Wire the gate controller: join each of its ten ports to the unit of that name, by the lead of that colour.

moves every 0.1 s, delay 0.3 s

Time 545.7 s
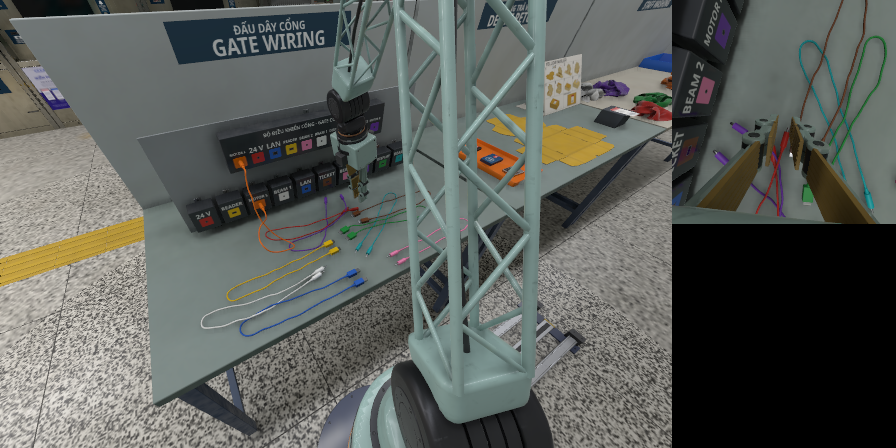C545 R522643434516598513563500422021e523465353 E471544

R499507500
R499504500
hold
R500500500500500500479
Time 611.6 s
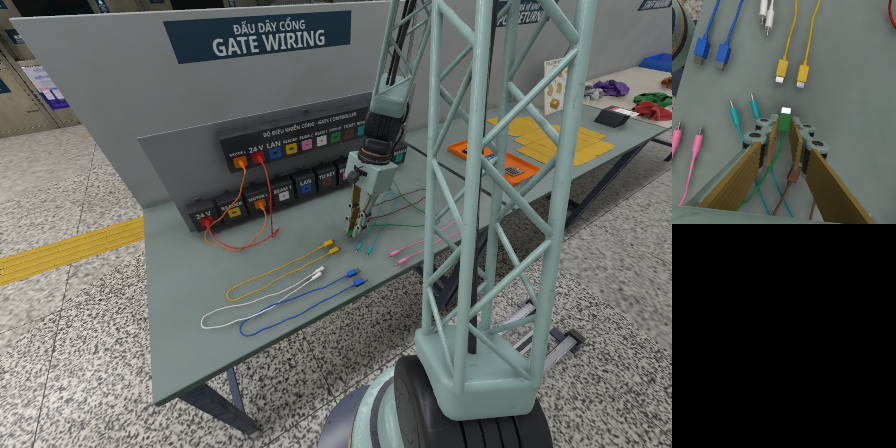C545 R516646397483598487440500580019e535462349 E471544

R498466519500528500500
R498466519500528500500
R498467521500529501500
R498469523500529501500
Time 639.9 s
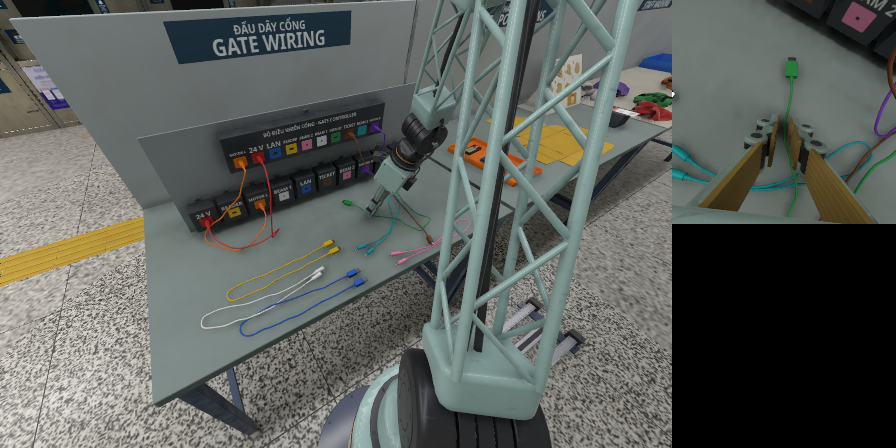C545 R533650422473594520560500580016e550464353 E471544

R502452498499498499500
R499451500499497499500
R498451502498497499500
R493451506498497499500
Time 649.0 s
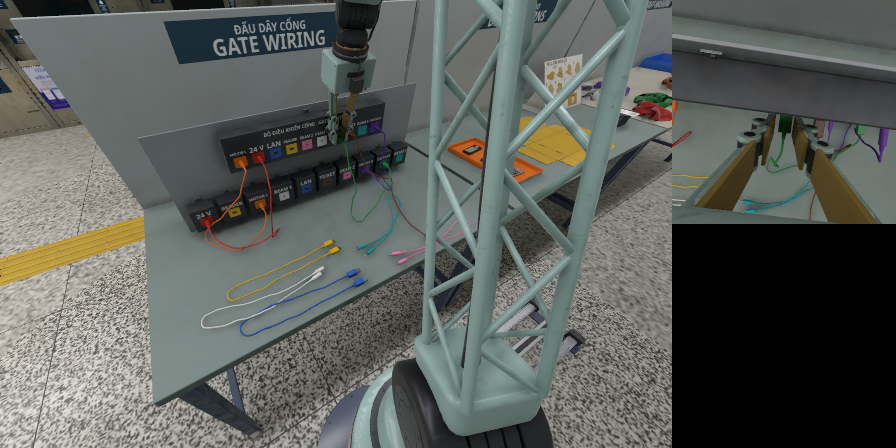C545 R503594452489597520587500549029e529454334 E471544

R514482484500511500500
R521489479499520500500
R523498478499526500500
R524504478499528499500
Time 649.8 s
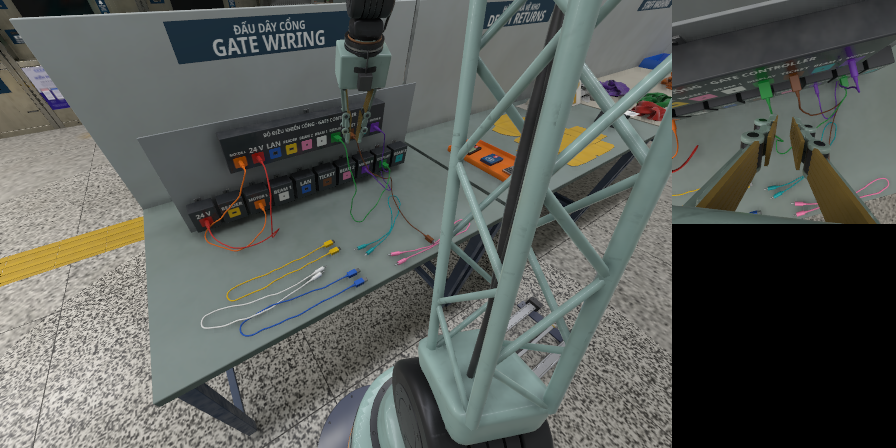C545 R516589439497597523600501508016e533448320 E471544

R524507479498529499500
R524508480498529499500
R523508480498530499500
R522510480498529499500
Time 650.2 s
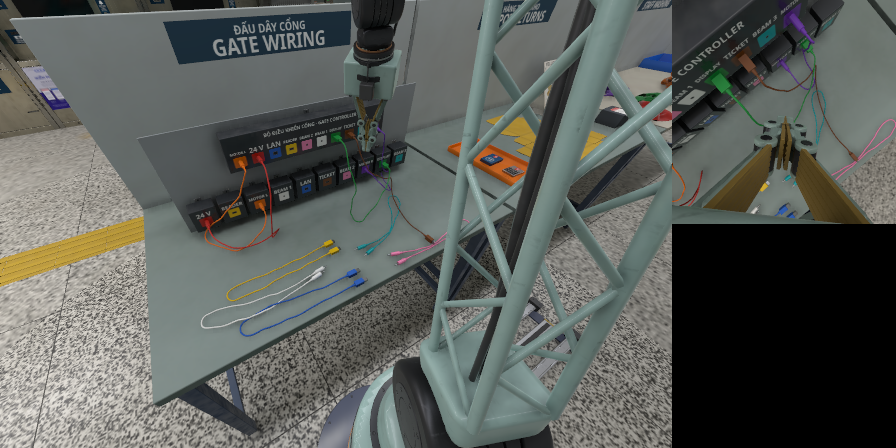C545 R526592430506598520594502465000e534446315 E471544

R522511481498529499500
R522512481498529499500
R521514482499529499500
R521515482499529499500
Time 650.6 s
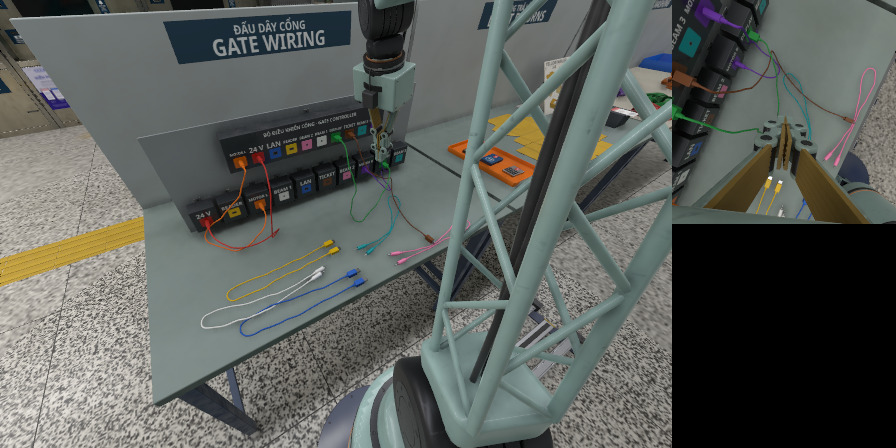C545 R536596421513598515569501428000e535446313 E471544

R520516482499529500500
R520517483499529500500
R519518483499529500500
R518520483499529500500
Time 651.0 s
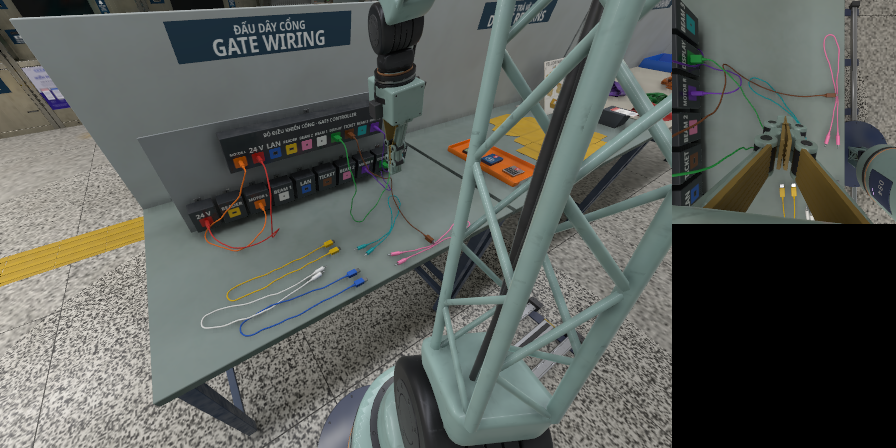C545 R545602413518598507531501405000e537446314 E471544

R518520483499529500500
R518520484499529500500
R519520484499529500500
R518520484500528500500
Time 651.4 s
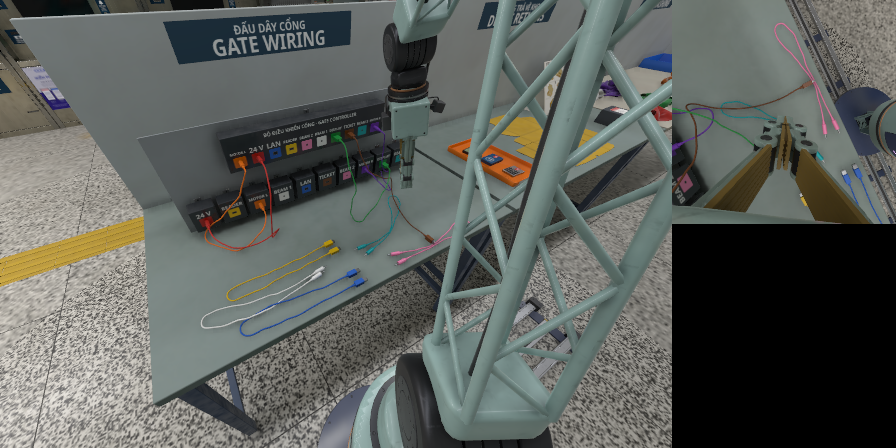C545 R554610406517598498487501401000e539448319 E471544

R518520484500528500500
R518520483500529499500
R518520484500529499500
R518520484500528500500
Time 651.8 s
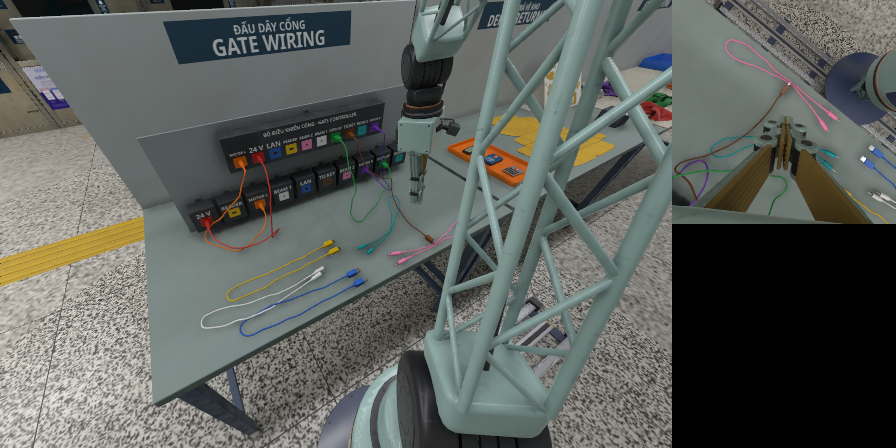C545 R562619399514599491446500416000e544450325 E471544

R518520484500528500500
R517519485500527500500
R514516487500523499500
R512514489500519499500
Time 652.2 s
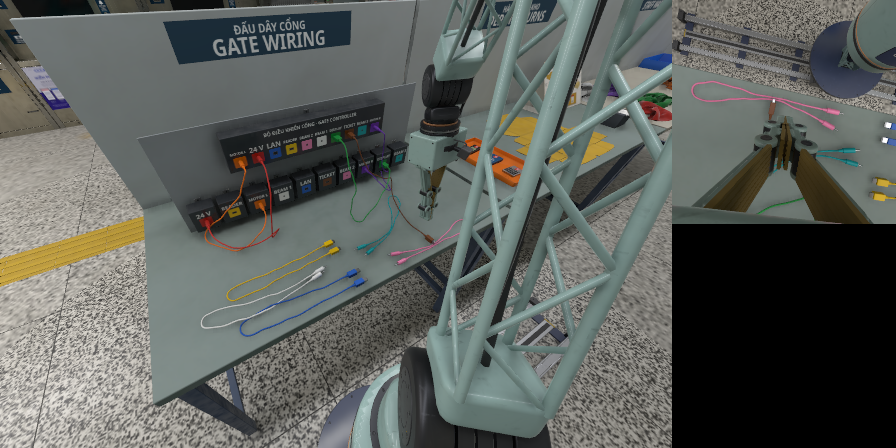C545 R570628391508599486415499448000e550452330 E471544

R509510492500514499500
R507506495500509499500
R503502497500505499500
hold
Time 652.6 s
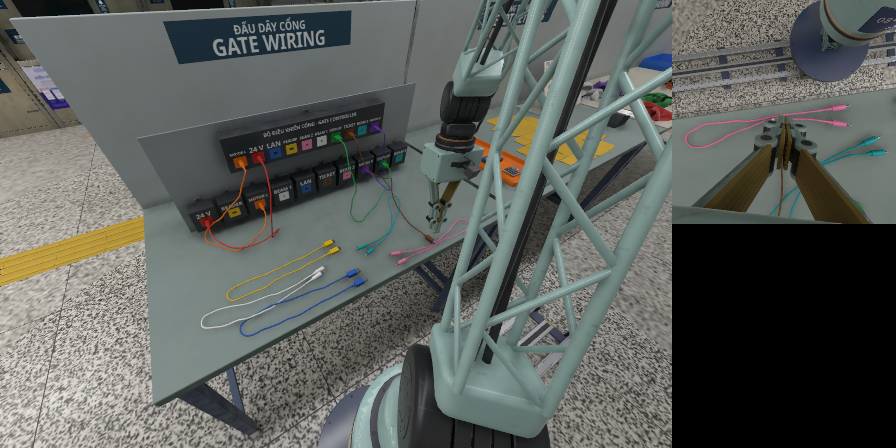C545 R576635386503599484402499479000e557454334 E471544

R499500500
hold
R500500500500499500500
R501502501499496500500
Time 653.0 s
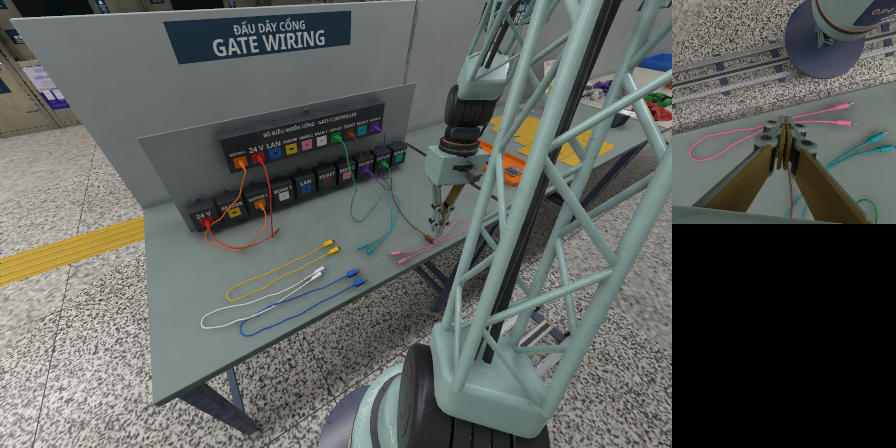C545 R577636385502599484401500486000e558455335 E471544

R501504502498493500500
R500507503497490499500
R501508503497487499500
R501509504496485498500
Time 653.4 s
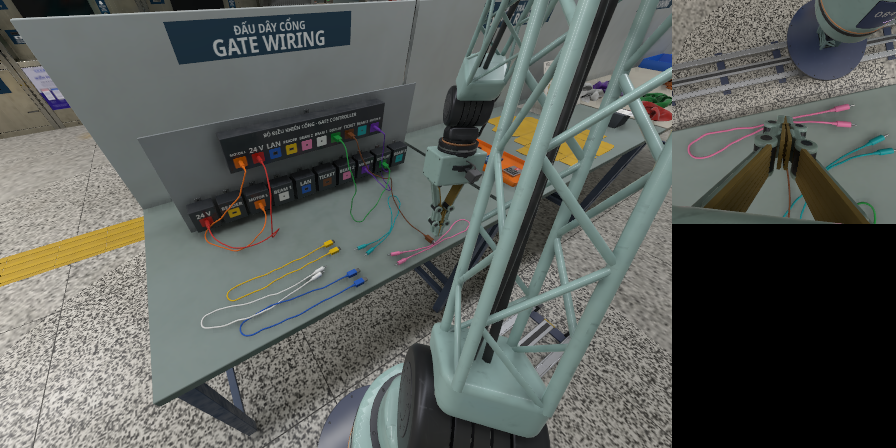C545 R577637385503599484402500481000e558455335 E471544

R501508504496486498500
R500510504497488498500
R501512503498490499500
R500513503499493499500
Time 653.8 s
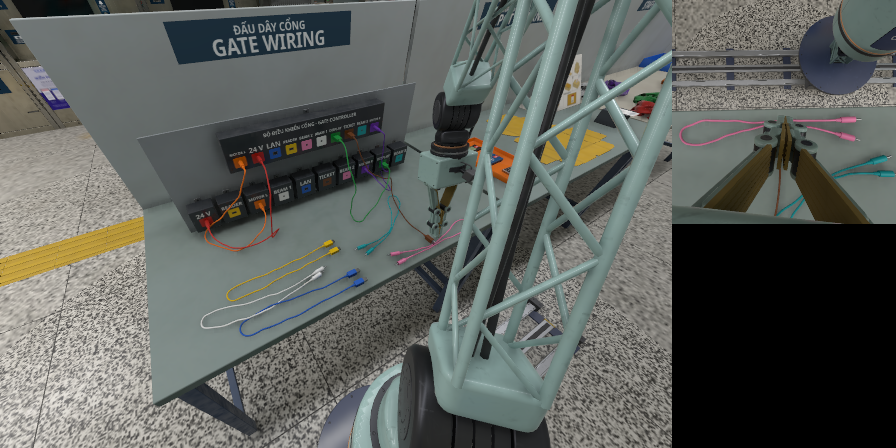C545 R577640387508597479407500462000e557458341 E471544

R499512502
R499510501500499500500
R500506500
R500504500
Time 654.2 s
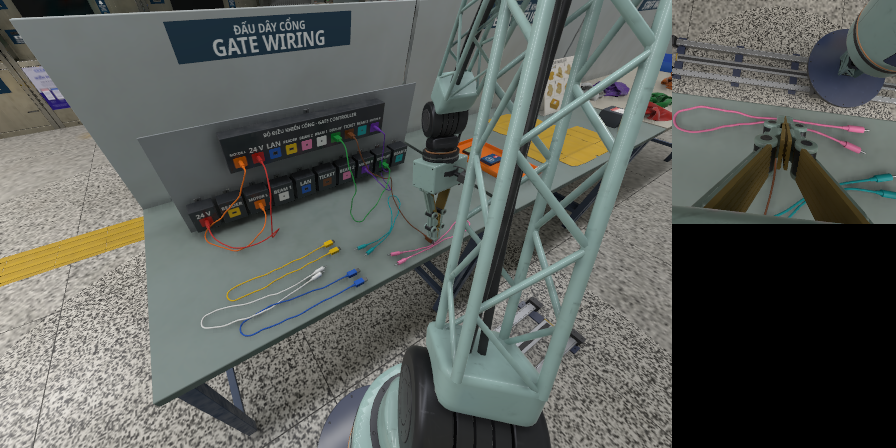C545 R577646388513597477413500451000e556462348 E471544

R500503500
hold
hold
R498502499
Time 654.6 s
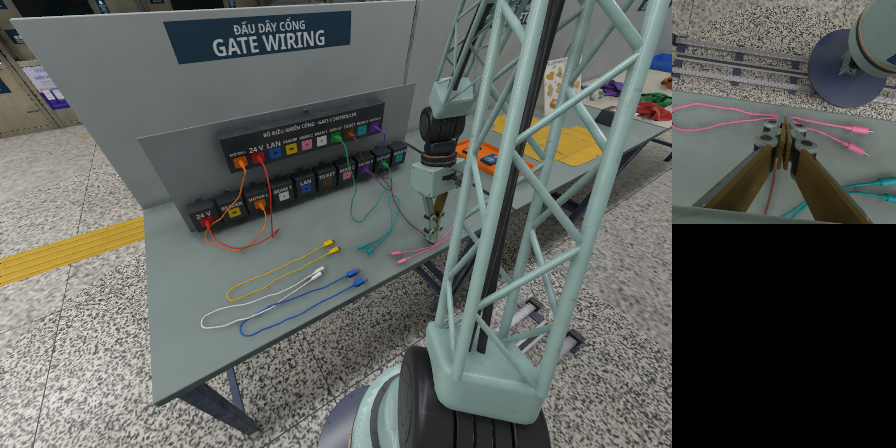C545 R577648388513597478413500450000e556463351 E471544

R496501498
R495501497
R496502498
R496503498
R496503498
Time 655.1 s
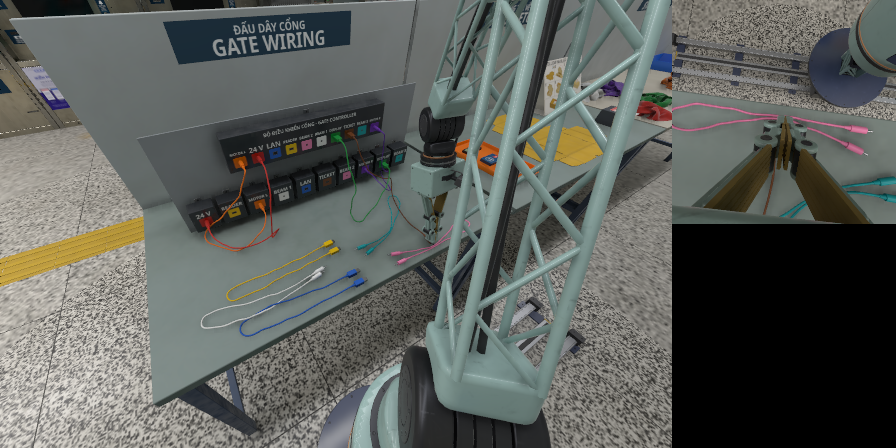C545 R576648388513597478413500450000e555463350 E471544

R496504498
R497505498
R497506499
R498506499
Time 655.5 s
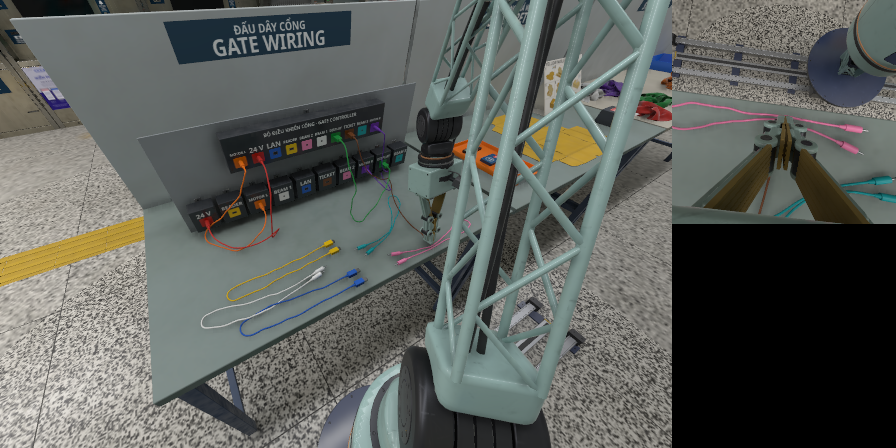C545 R575648387513597478413500450000e554462350 E471544

R498507499
R498505499
R498502499
R498500499
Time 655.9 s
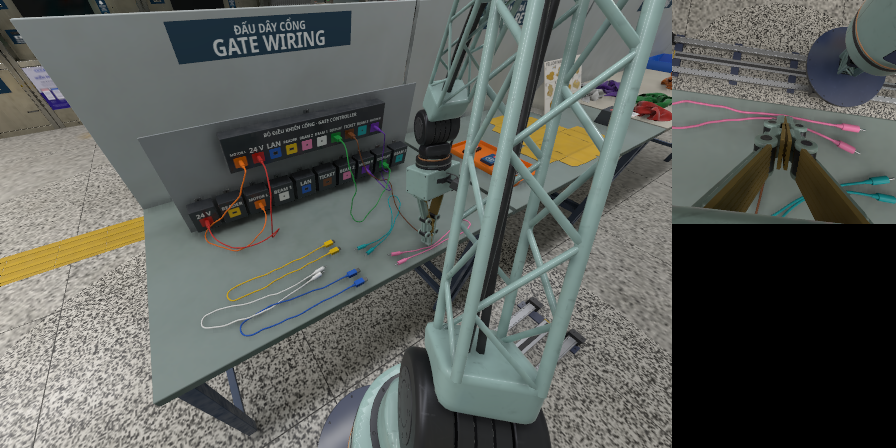C545 R573649386513597478413500450000e554463351 E471544

hold
hold
hold
hold
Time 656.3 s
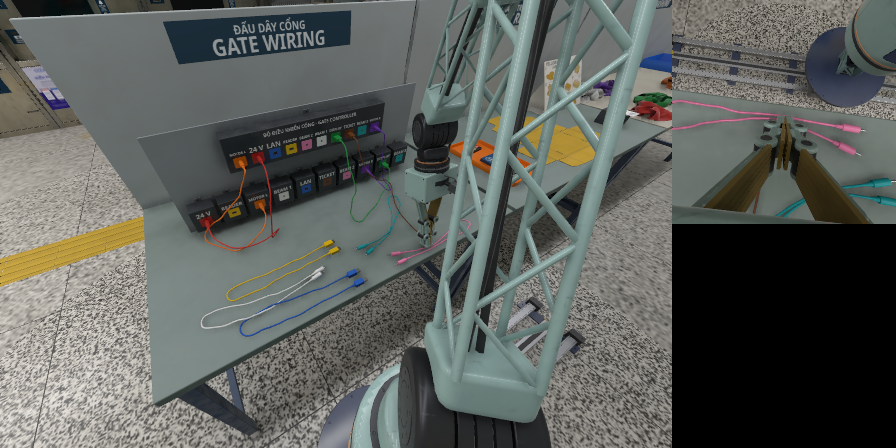C545 R572651386513597478413500450000e553464352 E471544

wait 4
R499489501
R499478503500500500525
R502470507499500499500
R506470511498500499500
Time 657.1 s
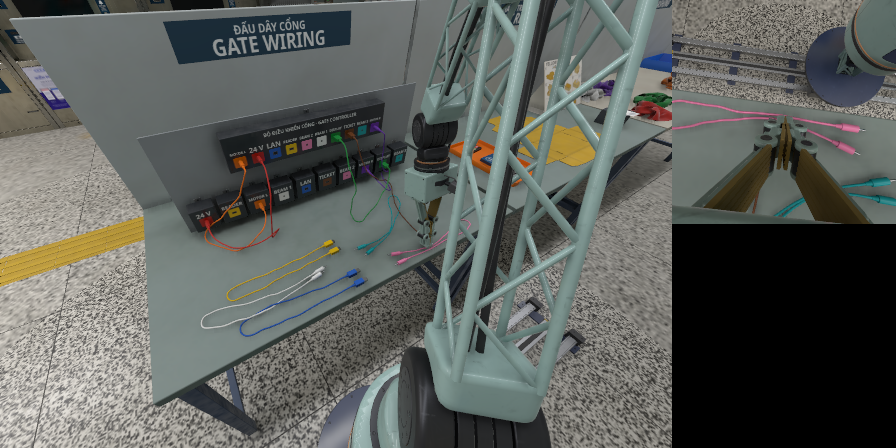C545 R572650386513597478413500450000e553464352 E471544

R508478512497500499500
R509488510
R505496507498500499500
R502498502
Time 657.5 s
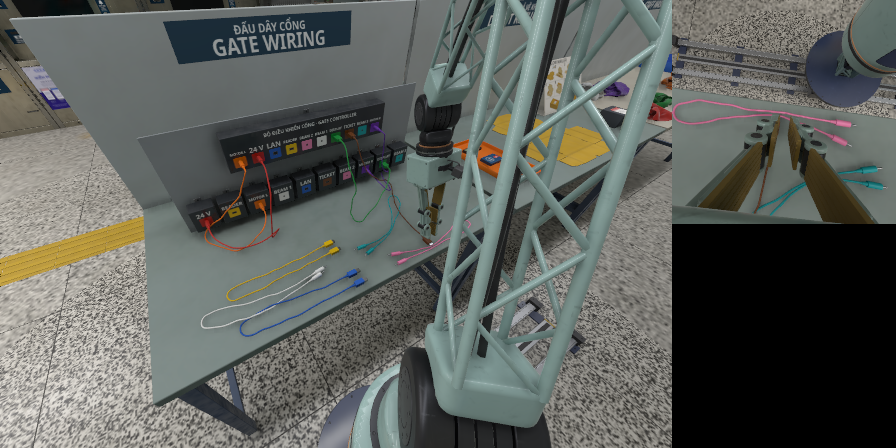C545 R573639389514596477413500450024e552459344 E471544

hold
hold
R499511501500501500500
R498522502
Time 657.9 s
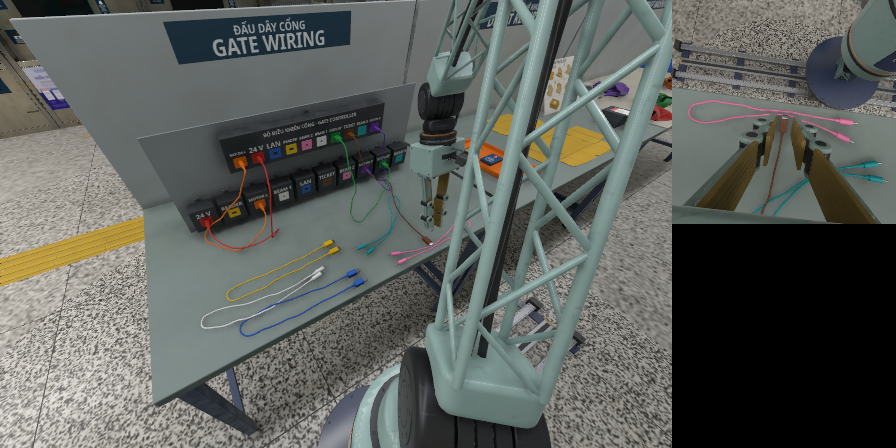C545 R576635392514596475413500451025e553459344 E471544

R498529503500501500500
R497528503
R498523503501501500500
R499516502
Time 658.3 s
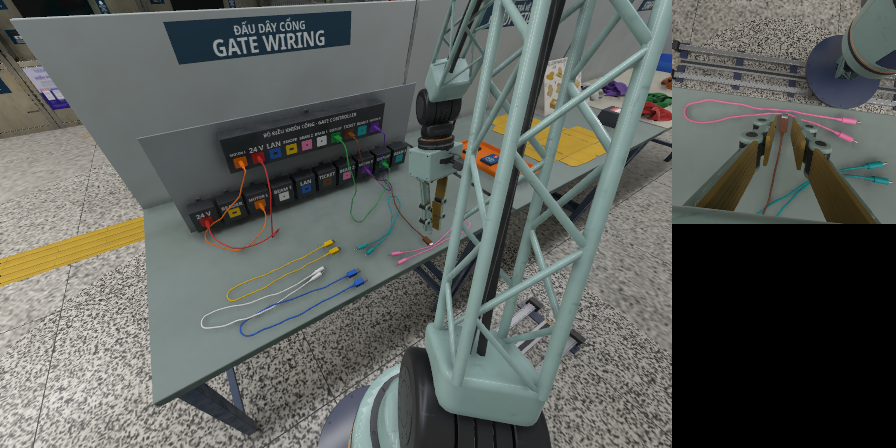C545 R575640392514596474413500451025e553462348 E471544

R500508501501500500500
hold
R500500500
R500501500501500500475
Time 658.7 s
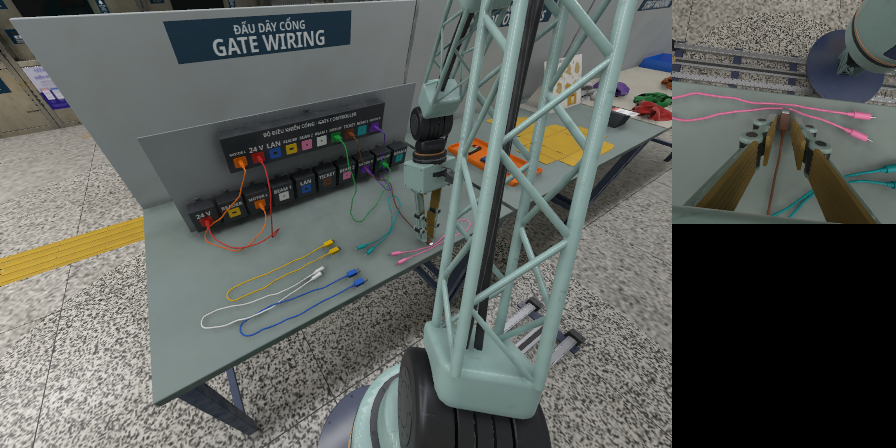C545 R574650393514595474412500453025e554467357 E471544

hold
R500500500500500500500
hold
hold
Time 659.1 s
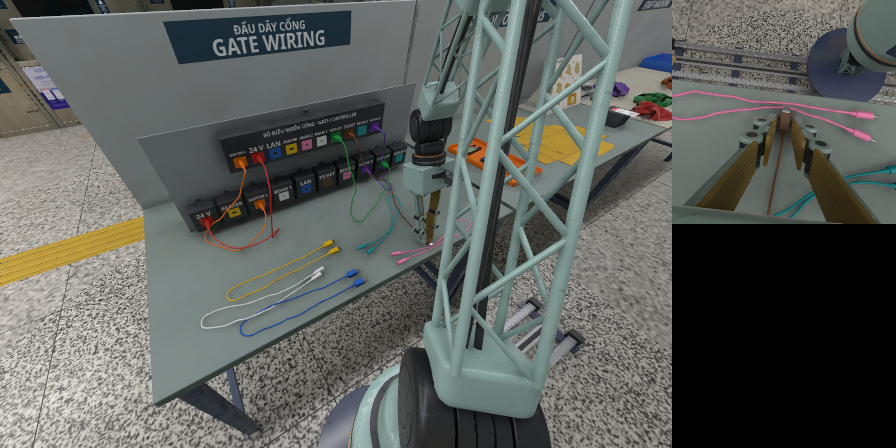C545 R574651393514596474412500452025e554467358 E471544

hold
hold
hold
R500489500
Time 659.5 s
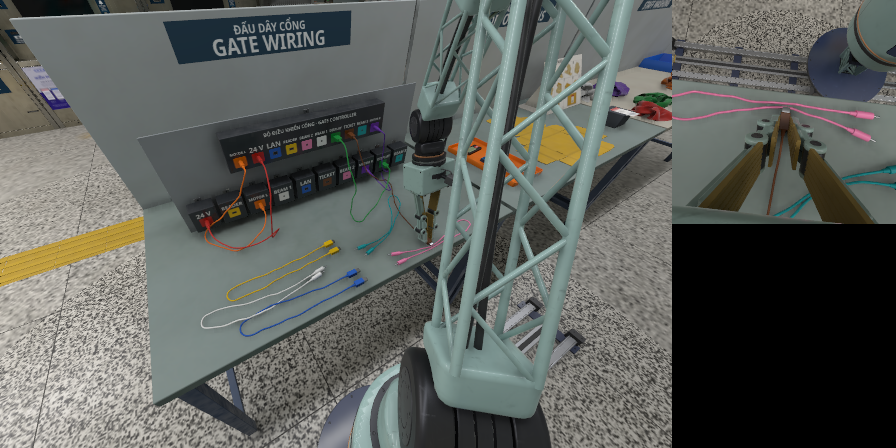C545 R574651393514596474412500452015e554467358 E471544

R499477501500498500500
R495465502500490500500
R491462504500482500500
R488463505499476499500
R488470506499473499500
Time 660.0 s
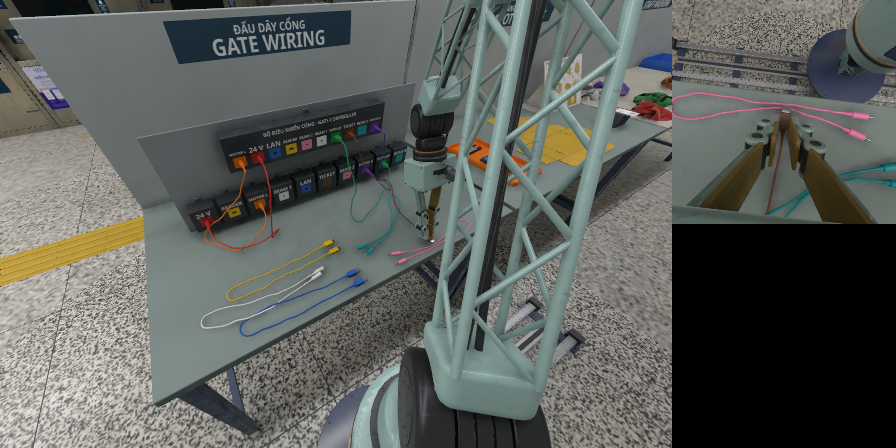C545 R574646393514596475413500451015e553465354 E471544

R487473507499471500500
R487473507499471500500
R486473507499472500500
R485475507499472500500
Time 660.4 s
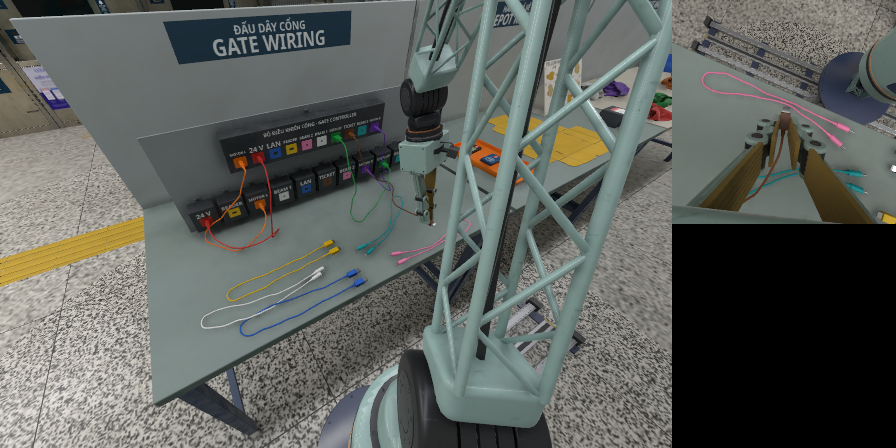C545 R570631395523596481434501425015e546456339 E471544

R484476507500472501500
R484477508500471501500
R483479508500472501500
R481480509500472500500
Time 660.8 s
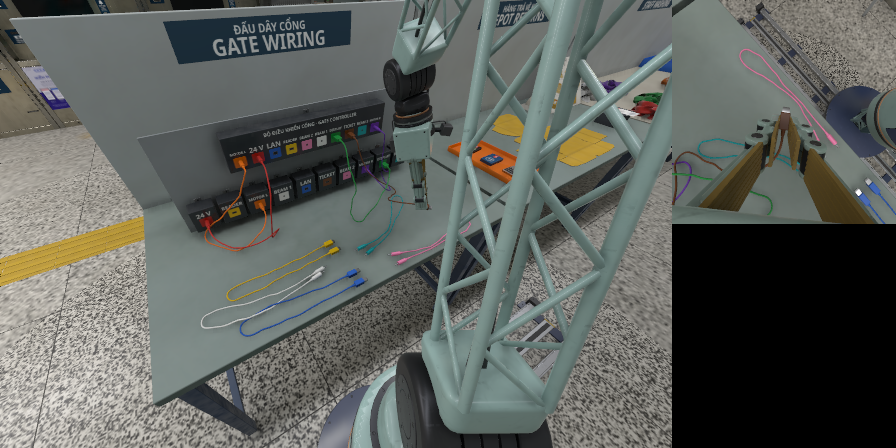C545 R563619399529595492472500404015e540450327 E471544

R480481510500472500500
R479483511500472501500
R478485511500472501500
R477486511500471501500
